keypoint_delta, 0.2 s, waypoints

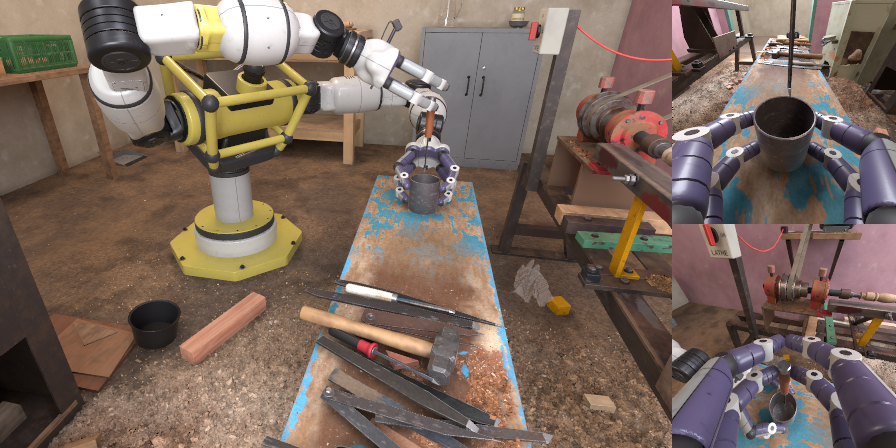R 270 187 1153, 89 44 7, 8 0 -100, 0, tips 29 -10 234, 29 13 234, -29 21 234, -29 -21 234. L 274 483 1166, -19 41 -89, -98 0 21, 81, tips 30 54 234, 29 -53 234, -29 -53 234, -29 54 234. Camera 537, 0 45 89, 100 0 0

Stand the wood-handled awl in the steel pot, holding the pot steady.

R502510498500500500500500500t500501499i500497499m500497499r500503498 L500500500514500497485500503t500496499i500507499m500508499r500492499
